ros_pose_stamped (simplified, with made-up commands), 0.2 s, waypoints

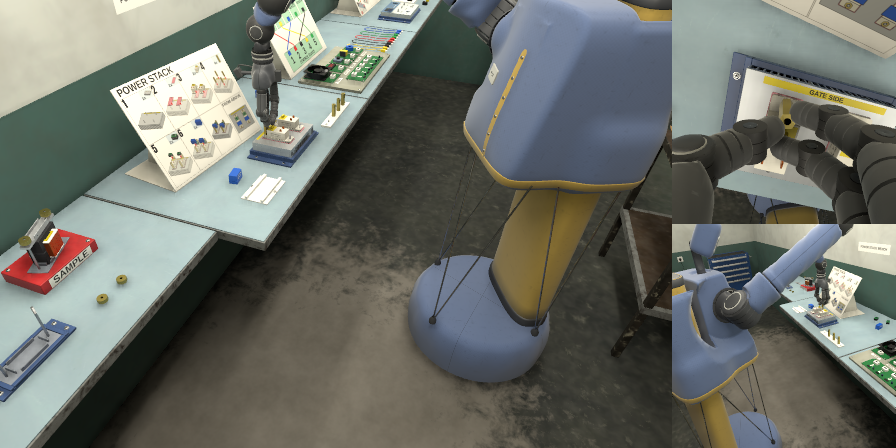R 803 -128 927, -1 1 -100, -24 -97 0, 0, tips 0 -11 175, 15 14 178, -15 -1 173. Base. Camera 753 1184 1579, -10 -77 -63, -99 11 3
pose: {position: {x: 0.8031, y: -0.1283, z: 0.9268}, orientation: {x: -0.992, y: 0.123, z: 0.003, w: 0.002}}
gripper: {position: 0.0000}
thumb: {thumb_x: 0.0000, thumb_y: -0.0109, thumb_z: 0.1748}
index: {index_x: 0.0152, index_y: 0.0139, index_z: 0.1778}
middle: {middle_x: -0.0152, middle_y: -0.0007, middle_z: 0.1730}
base: {forward: 0.0000, left: 0.0000, turn_left: 0.000}

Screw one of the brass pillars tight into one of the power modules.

pose: {position: {x: 0.8084, y: -0.1257, z: 0.9261}, orientation: {x: -0.859, y: 0.511, z: 0.003, w: -0.001}}
thumb: {thumb_x: 0.0000, thumb_y: 0.0125, thumb_z: 0.1618}
index: {index_x: 0.0152, index_y: -0.0099, index_z: 0.1670}
middle: {middle_x: -0.0152, middle_y: -0.0103, middle_z: 0.1675}
base: {forward: 0.0001, left: 0.0000, turn_left: 0.001}
